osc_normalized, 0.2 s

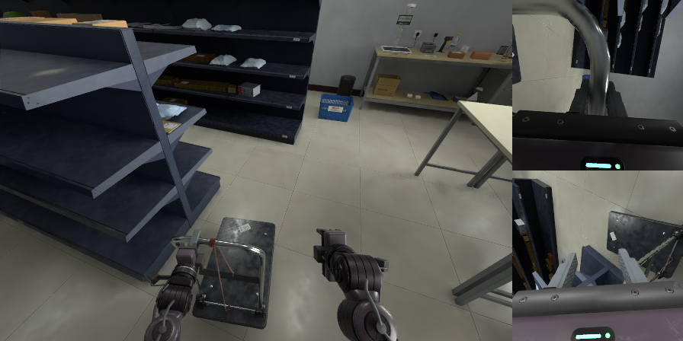R 452 -188 872, 70 0 -71, -71 0 -70, 60. L 520 199 797, 98 -2 -18, 18 -2 98, 23. Base. Head 0 40. Camera 137 2 1416, 76 0 -65, 0 -100 0

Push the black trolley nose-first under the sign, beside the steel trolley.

[0.000, 0.000, 0.000, 0.000, 0.000, 0.000, -0.09, 0.000, 0.000, 0.000, 0.000, 0.000, 0.000, 1.00, 0.224, 0.221, -0.064, 0.000, 0.000]
